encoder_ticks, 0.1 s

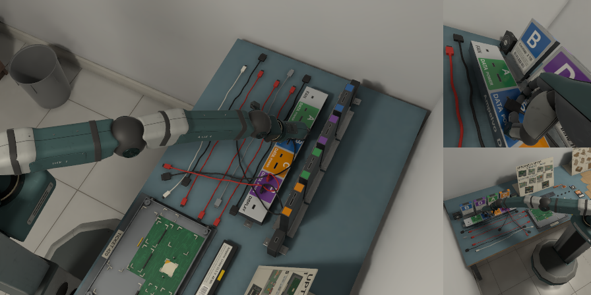R joints 51 98 21 24 11, 573 -589 30, 11 6 -99, 51 -86 1, 9, tips 18 29 106, 18 63 108, 6 44 67. Torso joints 769. Base. Camera -138 -755 1431, 39 23 -89, 38 -92 -7
2623,3158,2285,2318,2176,9,18,29,106,18,63,108,6,44,67,769,0,0,2048

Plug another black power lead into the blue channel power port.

2625,3123,2371,2252,2273,5,17,31,105,19,59,107,6,44,67,768,0,0,2048
